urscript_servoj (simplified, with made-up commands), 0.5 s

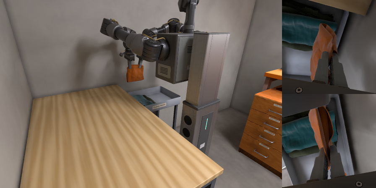R joints 112 -1 -113 86 -57 15 -87, 561 34 987, 14 17 -97, 99 -6 14, 6. L joints 110 19 -109 97 -70 11 76, 567 131 991, 13 -8 -99, 99 -3 13, 5. Torso joints 716. Base. Camera -659 785 1320, 78 -49 -39, -53 -85 0
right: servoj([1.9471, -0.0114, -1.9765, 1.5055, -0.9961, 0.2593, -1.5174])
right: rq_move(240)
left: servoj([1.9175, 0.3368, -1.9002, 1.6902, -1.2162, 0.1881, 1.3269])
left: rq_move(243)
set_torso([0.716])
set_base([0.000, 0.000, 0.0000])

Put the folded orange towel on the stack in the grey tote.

right: servoj([1.8592, 0.0512, -1.9875, 1.5797, -0.9053, 0.0837, -1.4971])
right: rq_move(243)
left: servoj([1.8601, 0.2870, -1.9421, 1.6882, -1.2066, 0.0628, 1.3444])
left: rq_move(246)
set_base([0.000, 0.000, -0.0006])
